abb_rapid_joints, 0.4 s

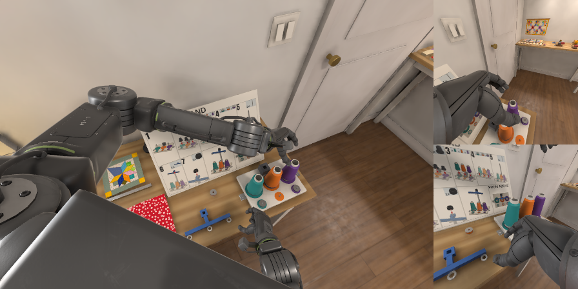R joints -28 12 -33 118 -11 -39 55, 295 7 86, 7 56 -83, 99 -11 0, 26, tips 13 13 105, 12 66 105, 5 37 62, -8 34 55, -18 33 50. L joints 63 33 -89 117 21 -54 112, 470 -49 263, 0 -62 -78, -100 0 0, 55, tips 12 -5 105, 20 -73 105, 6 -73 105, -8 -34 56, -18 -33 50. Torso joints 882. Base. Head 23 56. Camera 118 28 740, 52 22 -83, 39 -92 0
T_ROB_R: MoveAbsJ [-28.5,11.7,-32.9,118.0,-11.5,-39.3,55.0], vmax, fine, tool0;
T_ROB_R: g_MoveTo 26.0;
T_ROB_R: Set_thumb [12.9,12.8,104.9];
T_ROB_R: Set_index [12.4,66.0,105.4];
T_ROB_R: Set_middle [4.7,36.7,61.9];
T_ROB_R: Set_ring [-8.0,33.6,55.2];
T_ROB_R: Set_little [-18.2,32.8,49.7];
T_ROB_L: MoveAbsJ [62.9,33.5,-89.0,116.5,21.4,-53.9,112.0], vmax, fine, tool0;
T_ROB_L: g_MoveTo 55.1;
T_ROB_L: Set_thumb [12.5,-5.3,104.6];
T_ROB_L: Set_index [20.1,-73.1,105.2];
T_ROB_L: Set_middle [5.5,-73.0,104.9];
T_ROB_L: Set_ring [-8.0,-33.8,55.7];
T_ROB_L: Set_little [-17.9,-32.6,49.9];
Set_torso [882.2];
Set_base [0.0,0.0,0.0];
Set_head [22.9,55.9];

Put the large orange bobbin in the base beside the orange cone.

T_ROB_R: MoveAbsJ [-5.7,5.6,-46.0,94.9,-6.3,-38.2,55.7], vmax, fine, tool0;
T_ROB_R: g_MoveTo 25.6;
T_ROB_R: Set_thumb [12.8,12.1,105.0];
T_ROB_R: Set_index [12.3,66.2,105.4];
T_ROB_R: Set_middle [4.7,36.7,62.0];
T_ROB_R: Set_ring [-8.0,33.3,54.6];
T_ROB_R: Set_little [-18.1,32.8,49.8];
T_ROB_L: MoveAbsJ [62.9,33.5,-89.0,116.7,21.3,-54.0,112.1], vmax, fine, tool0;
T_ROB_L: g_MoveTo 55.0;
T_ROB_L: Set_thumb [12.5,-5.6,104.6];
T_ROB_L: Set_index [20.0,-73.3,105.2];
T_ROB_L: Set_middle [5.6,-73.2,104.9];
T_ROB_L: Set_ring [-8.0,-33.9,55.8];
T_ROB_L: Set_little [-17.5,-32.6,49.1];
Set_base [0.1,-0.1,0.0];
